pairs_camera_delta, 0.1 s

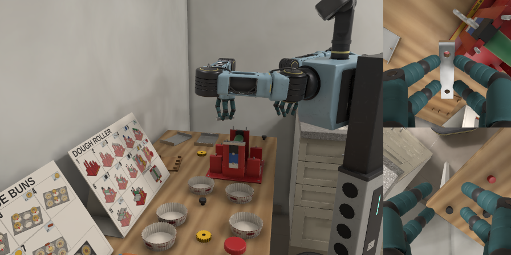R 448 -72 1539, 3 95 32, -88 18 -44, 34, tips 19 -25 131, 19 25 131, -19 25 131, -19 -25 131. L 149 -51 1437, 1 95 32, 33 30 -90, 14, tips 19 15 131, 19 -16 131, -19 -15 131, -19 15 131. Base. Camera 612, -2 -95 -32

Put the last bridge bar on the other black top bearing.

R: position x=-33 y=+25 z=+80 rotation rx=+0.6 ry=+13.7 rz=+4.9 grip=+1 thumb thumb_x=+0 thumb_y=+0 thumb_z=+0 index index_x=+0 index_y=+0 index_z=+0 middle middle_x=+0 middle_y=+0 middle_z=+0 ring ring_x=+0 ring_y=+0 ring_z=+0 | L: position x=+44 y=+11 z=-31 rotation rx=+0.1 ry=+24.8 rz=+7.9 grip=-14 thumb thumb_x=+0 thumb_y=-4 thumb_z=-1 index index_x=+0 index_y=+6 index_z=-2 middle middle_x=+0 middle_y=+6 middle_z=-2 ring ring_x=+0 ring_y=-7 ring_z=-2 | base forward=+0 left=+0 turn_left=+0.0
